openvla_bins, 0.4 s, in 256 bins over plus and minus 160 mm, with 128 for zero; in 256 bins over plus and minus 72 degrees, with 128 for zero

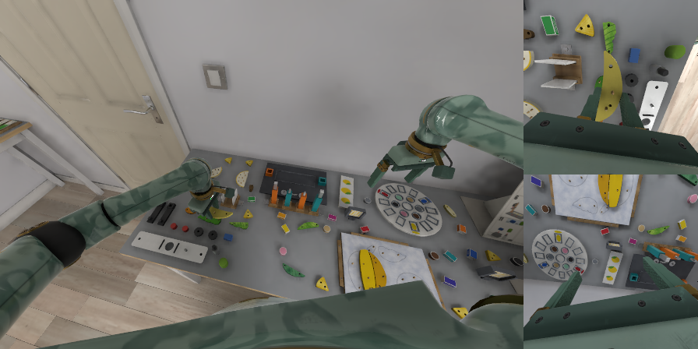R 380 17 512, 0 64 77, -99 11 -9, 110. L -177 131 627, 0 64 76, -36 71 -60, 34. Base. Head -8 50. Camera 667, 0 -64 -77

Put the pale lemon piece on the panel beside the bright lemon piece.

128 128 128 128 128 128 255 128 128 128 128 128 128 49 104 67 132 128 128
